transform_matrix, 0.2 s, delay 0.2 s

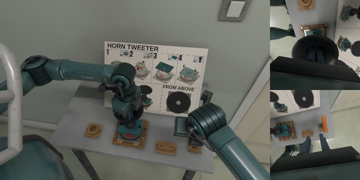R 399 -291 173, 36 9 -93, 25 -97 0, 30. L 415 -67 123, 0 0 -100, 99 -11 0, 4. Base. Camera 72 -273 709, 60 30 -74, 40 -91 -5
right matrix: 0.898 0.251 0.360 0.399 0.234 -0.968 0.090 -0.291 0.371 0.004 -0.928 0.173; gripper: 0.030
left matrix: 0.105 0.994 0.003 0.415 0.994 -0.105 -0.002 -0.067 -0.002 0.003 -1.000 0.123; gripper: 0.004
base: 0.000 0.000 0.000

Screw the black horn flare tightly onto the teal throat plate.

left matrix: 0.105 0.994 0.003 0.415 0.994 -0.105 -0.002 -0.067 -0.002 0.003 -1.000 0.114; gripper: 0.012
